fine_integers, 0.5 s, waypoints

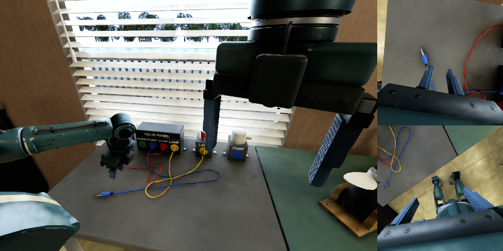R 284 49 370, 0 0 -100, 0 -100 0, 110. L 352 482 76, -7 33 -94, 97 23 1, 32. Base. Camera 108 45 492, 77 44 -47, 50 -87 0
28415,4892,36953,-31414,14,8,11000,35235,48161,7621,-17680,-22427,-3203,3243,0,0,0

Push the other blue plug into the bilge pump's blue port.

28418,4895,36951,-31419,20,21,11000,31134,47879,5016,-13155,-25017,-2366,3243,-8,-16,0
